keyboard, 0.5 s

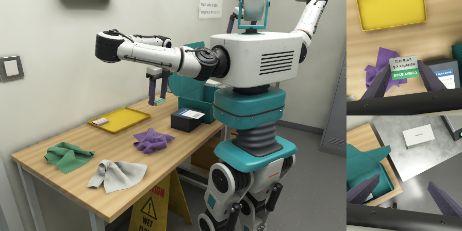R 369 136 1470, -12 94 32, 94 0 35, 128. L -77 374 1088, -12 99 9, 60 0 80, 69. Base. Camera 536, 0 38 92, 100 1 0

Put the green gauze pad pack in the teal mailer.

L> d93 r5 w22 q2 x2
